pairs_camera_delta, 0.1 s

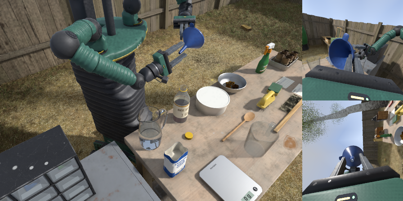R 143 -233 919, 77 -58 25, 30 68 67, 50. L 156 -312 974, -14 81 -57, -98 -5 17, 7. Base. Camera 851, -2 -73 -68

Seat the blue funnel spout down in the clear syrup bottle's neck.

R: position x=-15 y=+16 z=-10 | L: position x=+0 y=+0 z=+0 rotation rx=-0.1 ry=+0.1 rz=+0.0 grip=-2 | base forward=+0 left=+0 turn_left=+0.0
